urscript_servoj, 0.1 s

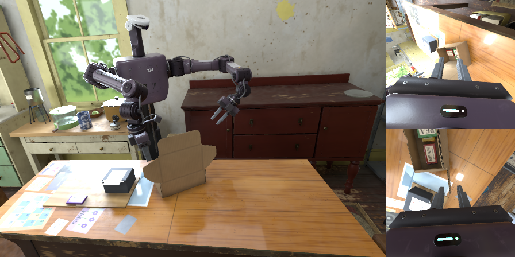R joints 108 9 -126 45 -73 42 -144, 654 -161 243, 0 14 -99, 100 3 0, 28. L joints 89 66 -90 84 -77 47 -91, 488 246 249, -10 -74 -67, 37 60 -71, 28. Torso joints 867. Base. Camera 1502 -284 743, -84 33 -42, 40 92 -7
servoj([1.8823, 0.1562, -2.2048, 0.7886, -1.2755, 0.7263, -2.5191]) # right
rq_move(189) # right
servoj([1.5519, 1.1563, -1.5760, 1.4720, -1.3356, 0.8219, -1.5883]) # left
rq_move(189) # left
set_torso([0.867])
set_base([0.000, 0.000, 0.0000])

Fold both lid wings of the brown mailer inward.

servoj([1.8875, 0.1545, -2.2061, 0.7882, -1.2806, 0.7313, -2.5213]) # right
servoj([1.7121, 1.0014, -1.7547, 1.4426, -1.3035, 0.7910, -1.7567]) # left
set_torso([0.864])
set_base([0.000, 0.000, -0.0001])
